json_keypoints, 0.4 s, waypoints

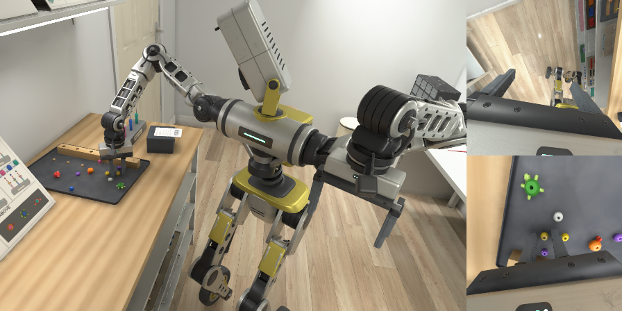R 255 -478 18, 0 0 -100, 86 -51 0, 28. L 384 348 374, 0 0 -100, 0 -100 0, 110. Base. Camera 859 404 742, -72 -46 -52, -58 81 10
{"right": {"points": [254.7, -478.3, 137.8, 234.0, -466.2, 17.8, 275.3, -490.5, 17.8]}, "left": {"points": [384.4, 347.8, 493.9, 384.5, 282.8, 373.9, 384.4, 412.8, 373.9]}, "base": [0.0, 0.0, 0.000]}

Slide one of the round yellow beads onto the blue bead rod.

{"right": {"points": [254.7, -478.3, 138.1, 241.4, -470.5, 18.1, 268.0, -486.2, 18.1]}, "left": {"points": [384.3, 347.4, 494.1, 384.4, 282.4, 374.0, 384.2, 412.4, 374.1]}, "base": [-0.1, 0.0, 0.000]}
